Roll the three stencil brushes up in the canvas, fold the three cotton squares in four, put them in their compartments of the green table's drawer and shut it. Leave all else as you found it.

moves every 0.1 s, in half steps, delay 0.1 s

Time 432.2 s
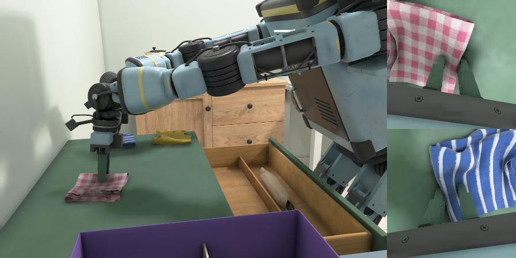C516 R431591523489598514491485598017e501519553 L438590453488598484498515599017e516520439

R499502510508500501494 L499502490492498499493
R497502510 L499502490
R497500508502500500496 L499500492498500500497
R497500508 L499500492
R500500504
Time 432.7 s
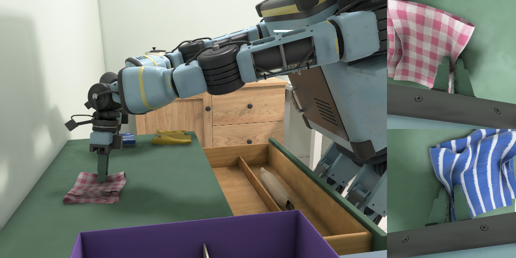C516 R431591525489598518490481598010e501519552 L438590451489598481497519598009e517519442

R500500502 L500502498
R500500502500500500497 L500502500500500500497
hold
R500502498500500500495
hold
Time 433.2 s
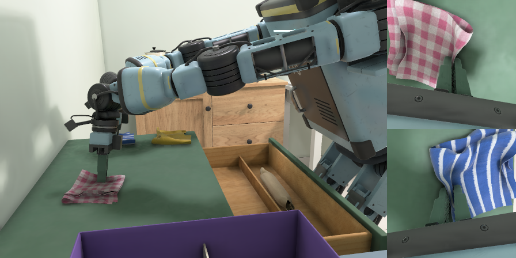C516 R431591525489598518490481598008e501519553 L438590451489597481497519598003e517519440

hold
R500502500
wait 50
R500478504492500499500 L502478498508502499500
R501454508484498498500e494472552 L505452492514502498500
R503442512484498496500 L506442483514500498500
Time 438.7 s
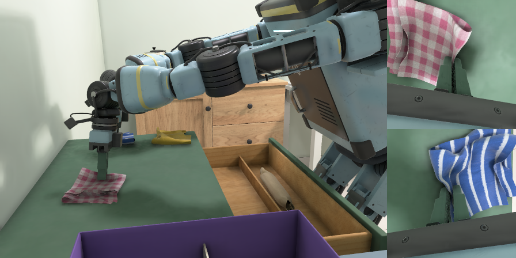C516 R431587526489598514490484598008e501518555 L438587451489598484498515599003e516519436

R507448513487500494500 L510446487514500498500
R504450515488500497500 L510448485512498497500e500478442
R502448516488500497500 L508446483512498497500e500474450
R504448517490500497500 L512448479509498495500
R506450519494500495500 L517450476507496495500
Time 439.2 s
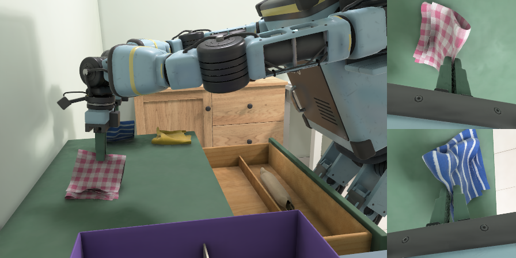C516 R432573530492600503489497599008e501510568 L441572446491600496497504600003e516514417

R506448519496498496500 L519448476504496496500
R510448515496498496500 L523450474505494494500
R522442502499500492500 L539454472503492490500
R529438489501500490500 L553462474503490488500
R522458486501500492500 L538478482501492492500
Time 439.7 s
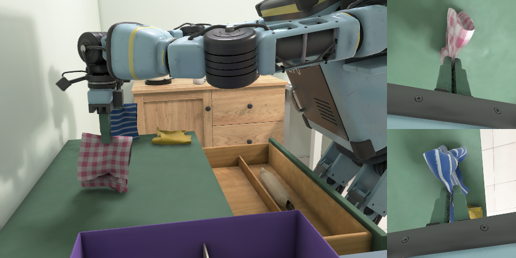C516 R436558533498600500489500599008e501504574 L449559440498600499491500600003e518509405

R509486495 L515494492
hold
hold
hold
L500500500
